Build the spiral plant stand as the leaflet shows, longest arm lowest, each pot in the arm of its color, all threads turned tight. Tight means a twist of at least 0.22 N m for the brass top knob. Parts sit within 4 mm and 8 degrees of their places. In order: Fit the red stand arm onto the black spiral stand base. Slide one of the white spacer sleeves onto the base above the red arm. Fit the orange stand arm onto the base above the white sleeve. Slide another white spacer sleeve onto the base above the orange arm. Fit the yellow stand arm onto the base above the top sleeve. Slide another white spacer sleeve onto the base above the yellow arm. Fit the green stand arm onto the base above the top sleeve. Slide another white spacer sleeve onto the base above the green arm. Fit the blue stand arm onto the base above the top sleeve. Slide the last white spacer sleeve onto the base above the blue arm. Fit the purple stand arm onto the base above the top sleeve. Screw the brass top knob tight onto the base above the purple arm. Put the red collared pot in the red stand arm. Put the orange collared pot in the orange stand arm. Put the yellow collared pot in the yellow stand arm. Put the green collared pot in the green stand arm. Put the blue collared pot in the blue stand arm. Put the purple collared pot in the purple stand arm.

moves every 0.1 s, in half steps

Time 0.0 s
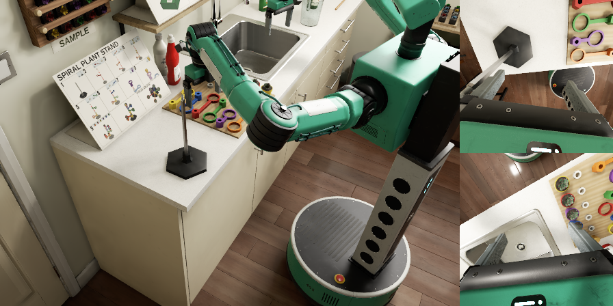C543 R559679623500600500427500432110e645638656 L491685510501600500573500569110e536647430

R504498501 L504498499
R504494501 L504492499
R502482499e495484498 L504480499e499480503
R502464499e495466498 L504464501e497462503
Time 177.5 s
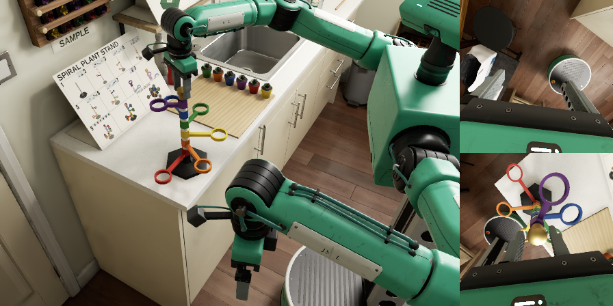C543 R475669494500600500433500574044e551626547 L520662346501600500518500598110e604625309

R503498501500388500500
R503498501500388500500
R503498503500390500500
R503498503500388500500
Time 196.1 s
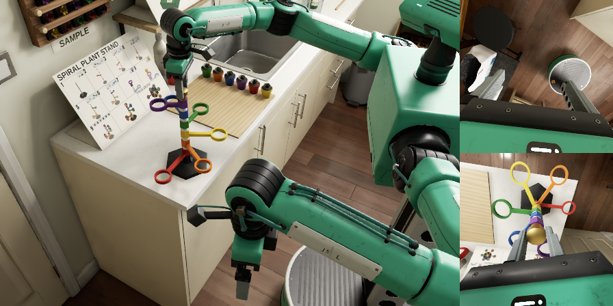C543 R475670494500600500469500405033e549631548 L520662346501600500518500598110e604625309

R504498501500612500500
R504498501500612500500
R504498501500612500500
R504498501500612500500
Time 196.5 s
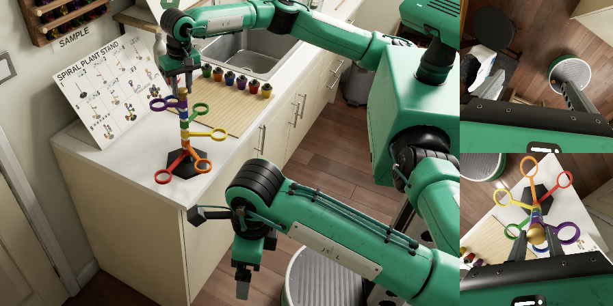C543 R475670494500600500410500457033e550630548 L520662346501600500518500598110e604625309

R504498501500612500500
R504498499500612500500
R504498499500612500500
R504498499500612500500
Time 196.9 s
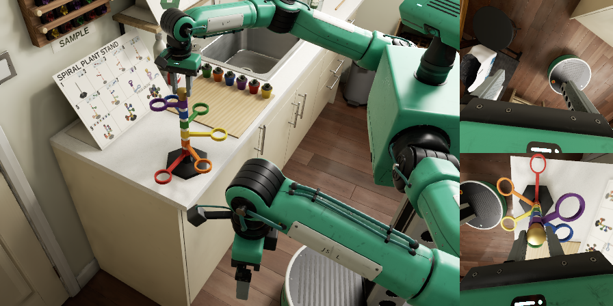C543 R475670494500600500407500537033e550628547 L520662346501600500518500598110e604625309

R504498501500612500500
R504498501500612500500e504488492
R504498501500612500500
R504498501500612500500
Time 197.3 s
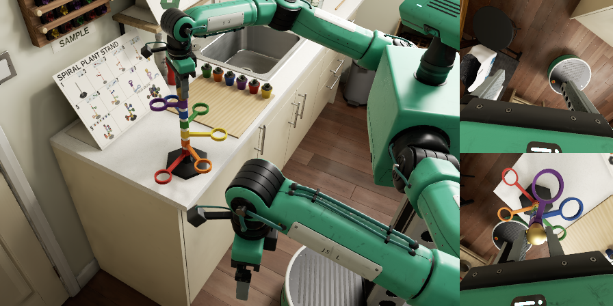C543 R475670494500600500464500593033e551626547 L520663346501600500518500598110e604625309

R504498501500612500500
R504498501500612500500
R503498501500612500500
R503498501500612500500
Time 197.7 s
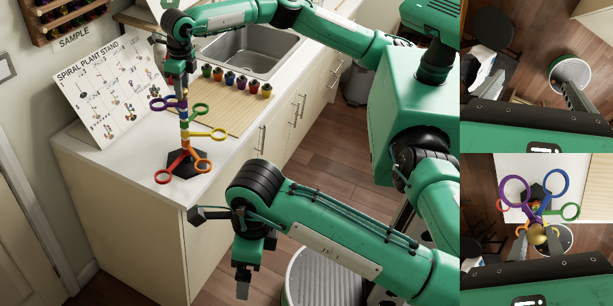C543 R475670494500600500543500590033e551624547 L520662346501600500518500598110e604625309

R503498501500614500500
R504498501500614500500
R504498501500612500500
R504498501500610500500e502486487
